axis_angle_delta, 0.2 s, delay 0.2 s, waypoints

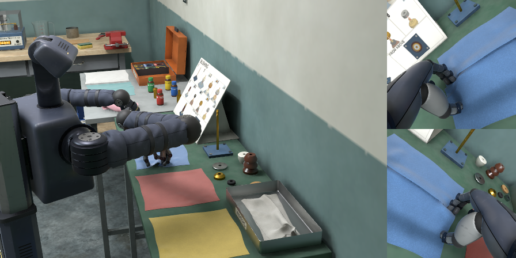R 447 59 16, 0 4 -100, 91 -41 -1, 44, tips 15 17 124, 24 76 125, 7 77 125, -10 40 66, -21 39 60. L 532 249 16, -2 -3 -100, -91 41 1, 45, tips 15 -17 125, 24 -76 125, 6 -78 125, -10 -40 66, -21 -39 59. Base. Camera -425 -1423 843, 54 76 -37, 81 -59 -2

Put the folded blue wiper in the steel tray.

right position: 0.2 -0.1 -0.1; rotation: 0.61 0.79 0.04 0.1; gripper: 3.2; thumb: -0.1 0.6 0.0; index: 0.0 -0.8 0.0; middle: 0.0 -0.7 0.0; ring: 0.0 0.0 0.0; little: 0.1 0.0 -0.1
left position: 0.2 -0.1 -0.1; rotation: 0.24 0.97 -0.03 0.2; gripper: 3.3; thumb: 0.0 -0.6 0.0; index: 0.0 0.6 0.0; middle: 0.0 0.7 0.0; ring: 0.0 0.0 -0.1; little: 0.0 0.0 0.0
